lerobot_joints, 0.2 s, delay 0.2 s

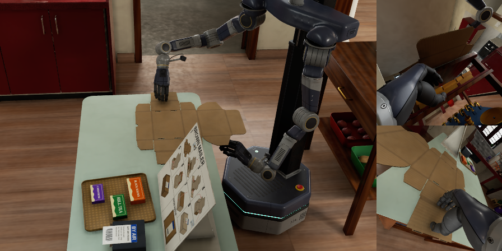R joints 73 50 -74 73 82 -74 -67, 481 -343 757, 1 0 -100, 55 83 1, 48, tips 16 15 124, 21 78 125, 4 78 125, -12 78 122, -28 80 109. L joints 37 13 -53 23 140 -92 -151, 386 43 641, 43 -84 -34, -16 30 -94, 26, tips 15 -27 124, 21 -67 126, 4 -68 126, -12 -68 122, -28 -70 109. Torso joints 522. Base. Camera 1522 1309 2054, -47 -65 -60, -83 56 4
{"right_j1.pos": 72.8, "right_j2.pos": 50.2, "right_j3.pos": -74.4, "right_j4.pos": 72.8, "right_j5.pos": 81.8, "right_j6.pos": -73.7, "right_j7.pos": -67.3, "right_grip.pos": 50, "right_thumb_x.pos": 15.7, "right_thumb_y.pos": 15.4, "right_thumb_z.pos": 124.2, "right_index_x.pos": 21.0, "right_index_y.pos": 78.1, "right_index_z.pos": 125.4, "right_middle_x.pos": 4.1, "right_middle_y.pos": 78.3, "right_middle_z.pos": 125.0, "right_ring_x.pos": -12.4, "right_ring_y.pos": 78.3, "right_ring_z.pos": 121.7, "right_little_x.pos": -27.5, "right_little_y.pos": 80.5, "right_little_z.pos": 108.7, "left_j1.pos": 37.2, "left_j2.pos": 13.2, "left_j3.pos": -53.0, "left_j4.pos": 22.8, "left_j5.pos": 140.2, "left_j6.pos": -91.5, "left_j7.pos": -151.1, "left_grip.pos": 27, "left_thumb_x.pos": 14.8, "left_thumb_y.pos": -26.7, "left_thumb_z.pos": 124.1, "left_index_x.pos": 21.0, "left_index_y.pos": -67.0, "left_index_z.pos": 125.5, "left_middle_x.pos": 4.1, "left_middle_y.pos": -67.6, "left_middle_z.pos": 125.6, "left_ring_x.pos": -12.4, "left_ring_y.pos": -68.1, "left_ring_z.pos": 121.7, "left_little_x.pos": -27.6, "left_little_y.pos": -69.9, "left_little_z.pos": 109.4, "t1.pos": 522.2, "forward.pos": 0.0, "left.pos": 0.0, "turn_left.pos": 0.0}

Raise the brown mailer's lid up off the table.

{"right_j1.pos": 72.8, "right_j2.pos": 49.2, "right_j3.pos": -74.6, "right_j4.pos": 71.4, "right_j5.pos": 82.1, "right_j6.pos": -73.2, "right_j7.pos": -69.1, "right_grip.pos": 49, "right_thumb_x.pos": 15.3, "right_thumb_y.pos": 15.5, "right_thumb_z.pos": 124.8, "right_index_x.pos": 21.0, "right_index_y.pos": 78.1, "right_index_z.pos": 124.7, "right_middle_x.pos": 4.1, "right_middle_y.pos": 78.3, "right_middle_z.pos": 124.9, "right_ring_x.pos": -12.4, "right_ring_y.pos": 78.0, "right_ring_z.pos": 121.7, "right_little_x.pos": -27.5, "right_little_y.pos": 80.5, "right_little_z.pos": 108.7, "left_j1.pos": 22.2, "left_j2.pos": 5.2, "left_j3.pos": -49.8, "left_j4.pos": 32.5, "left_j5.pos": 147.6, "left_j6.pos": -78.9, "left_j7.pos": -157.0, "left_grip.pos": 27, "left_thumb_x.pos": 14.6, "left_thumb_y.pos": -26.5, "left_thumb_z.pos": 124.1, "left_index_x.pos": 21.0, "left_index_y.pos": -67.1, "left_index_z.pos": 125.6, "left_middle_x.pos": 4.1, "left_middle_y.pos": -67.6, "left_middle_z.pos": 125.6, "left_ring_x.pos": -12.4, "left_ring_y.pos": -68.1, "left_ring_z.pos": 121.7, "left_little_x.pos": -27.5, "left_little_y.pos": -69.9, "left_little_z.pos": 109.4, "t1.pos": 521.0, "forward.pos": 0.0, "left.pos": 0.0, "turn_left.pos": 0.0}
